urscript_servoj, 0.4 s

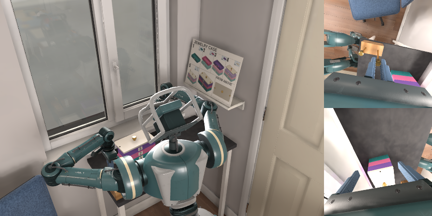R joints 94 32 -81 63 -77 95 113, 574 -185 206, -5 27 -96, -98 -18 0, 110. L joints 90 62 -79 133 98 -99 -11, 323 219 172, 0 1 -100, 99 12 0, 15. Torso joints 295. Base. Camera -859 457 1240, 78 -36 -52, -43 -90 -2
servoj([1.6355, 0.5600, -1.4207, 1.1062, -1.3479, 1.6577, 1.9763]) # right
rq_move(0) # right
servoj([1.5735, 1.0802, -1.3714, 2.3274, 1.7110, -1.7257, -0.1899]) # left
rq_move(221) # left
set_torso([0.295])
set_base([0.000, 0.000, 0.0000])

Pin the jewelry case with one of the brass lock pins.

servoj([1.6258, 0.5602, -1.4097, 1.1078, -1.3576, 1.6595, 1.9768]) # right
servoj([1.5634, 1.0810, -1.3697, 2.3286, 1.7027, -1.7236, -0.1906]) # left
rq_move(255) # left
set_torso([0.307])
set_base([0.000, 0.000, -0.0005])
